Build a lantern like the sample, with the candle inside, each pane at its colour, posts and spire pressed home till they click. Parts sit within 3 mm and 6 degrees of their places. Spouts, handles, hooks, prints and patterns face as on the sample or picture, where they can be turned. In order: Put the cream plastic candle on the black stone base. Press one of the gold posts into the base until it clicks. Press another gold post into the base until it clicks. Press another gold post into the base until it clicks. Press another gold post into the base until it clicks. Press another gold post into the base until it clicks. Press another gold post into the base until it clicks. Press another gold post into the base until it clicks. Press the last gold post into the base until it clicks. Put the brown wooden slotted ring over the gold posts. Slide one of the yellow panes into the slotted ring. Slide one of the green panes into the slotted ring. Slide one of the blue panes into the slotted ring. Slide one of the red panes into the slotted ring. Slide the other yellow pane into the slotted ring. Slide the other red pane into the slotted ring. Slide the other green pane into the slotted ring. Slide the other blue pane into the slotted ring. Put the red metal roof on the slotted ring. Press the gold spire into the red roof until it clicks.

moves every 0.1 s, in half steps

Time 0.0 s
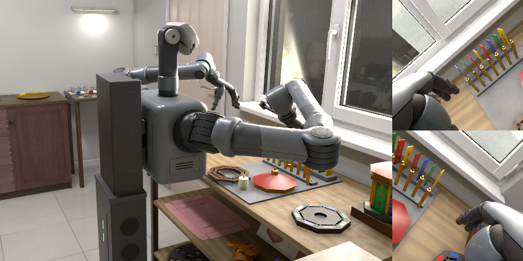C515 R589611588499600500591501542096t517487622i529606624m506607625r482607621e577577489 L534594682499600499409499458096t517513622i529394623m506393625r482393621e423565677

hold
hold
Lr501511501
Lr504542495
Lr505563468
Lr503550450
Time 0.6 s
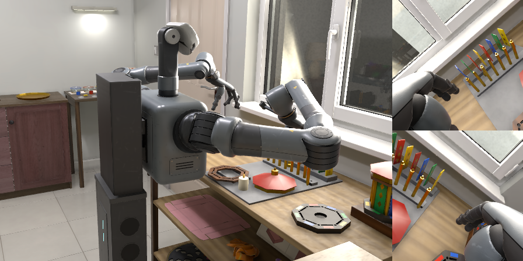C515 R589611588499600500591501542096t517487622i529606624m506607625r482607621e577577489 L534594682499600499409499458096t517513622i529394623m506393625r487450602e423565677

Lr501523458
hold
Lr500501493
Lr500499495
B500500502
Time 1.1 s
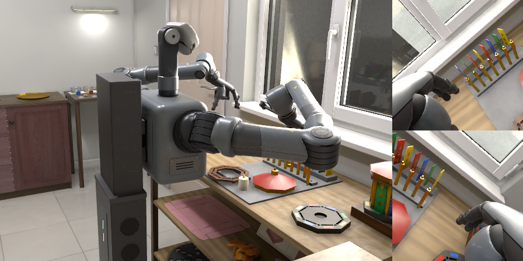C515 R589611588499600500591501542096t517487622i529606624m506607625r482607621e577577489 L534594682499600499409499458096t517513622i529394623m506393625r487460568e423565677

B500500507
B500500514
B500500521
L498500502 B500500528
R498500502 B500500534
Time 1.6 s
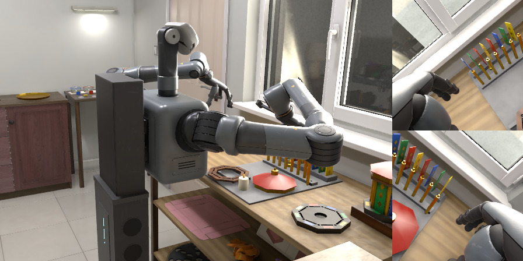C515 R586611596499600500588501548096t517487622i529606624m506607625r482607621e581577496 L525594687499600499413499452096t517513622i529394623m506393625r487460567e417565674

L498500500 B500500540
B500500545
L498500500 B500500551
B500500556
B500500561
